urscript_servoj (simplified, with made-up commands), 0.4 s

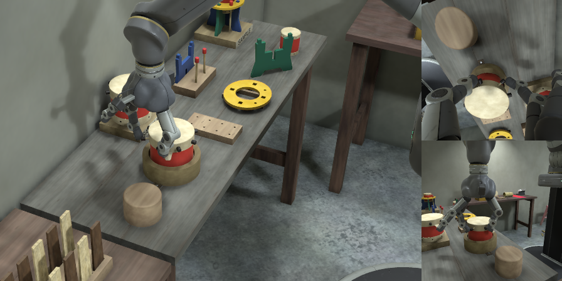R joints -8 52 1 79 -18 57 21, 710 92 107, 2 -1 -100, 90 -44 2, 59, tips 0 -42 176, 30 121 159, 0 40 178, -30 122 159. Torso joints 685. Camera 208 1260 1021, 24 -78 -58, -95 -32 3
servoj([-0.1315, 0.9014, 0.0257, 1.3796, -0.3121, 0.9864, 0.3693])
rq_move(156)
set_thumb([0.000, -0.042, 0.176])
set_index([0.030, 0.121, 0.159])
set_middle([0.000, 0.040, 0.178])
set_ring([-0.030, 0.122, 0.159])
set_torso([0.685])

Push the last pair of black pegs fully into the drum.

servoj([-0.1320, 0.9013, 0.0255, 1.3810, -0.3119, 0.9845, 0.3705])
rq_move(160)
set_thumb([0.000, -0.041, 0.176])
set_index([0.030, 0.125, 0.157])
set_middle([0.000, 0.039, 0.178])
set_ring([-0.030, 0.125, 0.157])
